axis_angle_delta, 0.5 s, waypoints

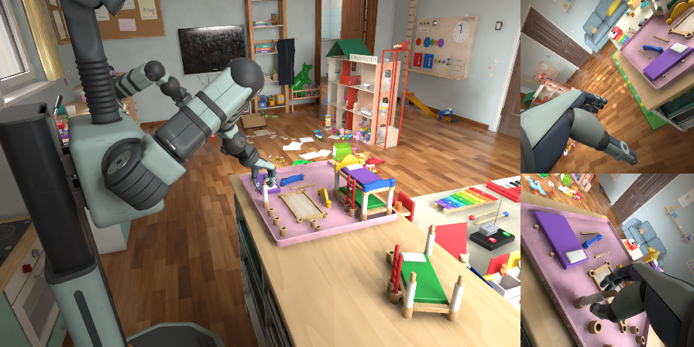R 463 3 85, 0 1 -100, 100 4 0, 28, tips 13 19 105, 20 60 105, 5 60 105, -8 34 55. L 396 349 203, -1 0 -100, -100 0 1, 81, tips 13 10 103, 18 -89 104, 3 -89 105, -11 -90 102. Base. Camera 10 -847 572, 42 81 -42, 87 -49 -6

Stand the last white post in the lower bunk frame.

right position: -0.1 0.0 -0.2; gripper: 1.9; thumb: 0.0 0.5 0.0; index: 0.0 -0.4 0.0; middle: 0.0 -0.5 0.0; ring: 0.0 0.0 -0.1
left position: 0.0 0.0 0.0
base: 0.0 0.0 0.0
